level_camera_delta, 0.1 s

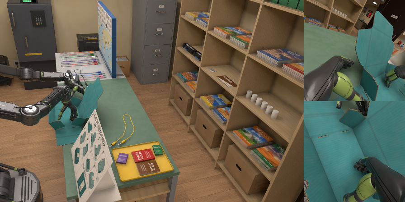R -500 1011 1362, -30 88 -36, 57 47 67, 80, tips 15 0 125, 21 95 125, 4 95 125, -12 95 122, -27 95 107. L -473 996 1609, 6 44 -90, -99 -6 -10, 96, tips 15 12 123, 21 -106 124, 4 -106 125, -12 -107 121, -28 -103 103. Base. Camera 1899, 4 52 85, 100 -7 0

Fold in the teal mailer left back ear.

R499512496496501502512t500500500i501524493m499501501r500500500l500501500 L512506475499502501500t500499500i500500500m500501500r500499500l500499499 B500500500
